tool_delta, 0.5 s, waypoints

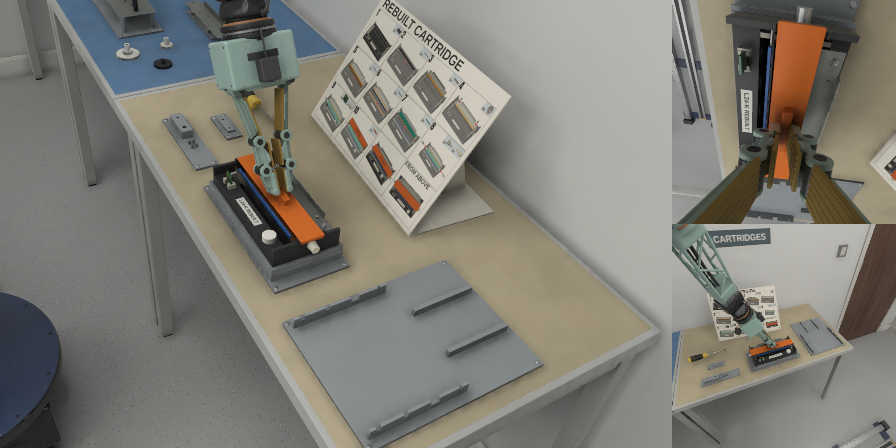R -39 723 923, 24 89 -40, 86 0 51, 10. Base. Camera 818, 6 66 75, 100 -8 0

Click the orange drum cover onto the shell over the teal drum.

R500500500501501501515 B500500500
